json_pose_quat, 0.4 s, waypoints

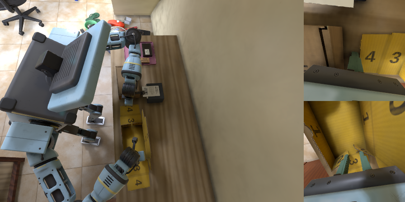R 496 -265 70, 18 4 -98, 95 24 18, 32. L 401 84 12, 0 0 -100, 8 -100 0, 0. Base. Camera 467 -295 1022, 8 38 -92, 99 9 12
{"right": {"position": [0.496, -0.265, 0.070], "rotation": [0.059, 0.612, 0.786, 0.070], "gripper": 0.032}, "left": {"position": [0.401, 0.084, 0.012], "rotation": [0.001, -0.999, -0.040, -0.002], "gripper": 0.000}, "base": [0.000, 0.000, 0.000]}

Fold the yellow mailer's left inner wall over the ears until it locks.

{"right": {"position": [0.499, -0.266, 0.060], "rotation": [0.082, 0.609, 0.782, 0.105], "gripper": 0.037}, "left": {"position": [0.407, 0.071, 0.011], "rotation": [0.000, -0.999, -0.043, -0.005]}}
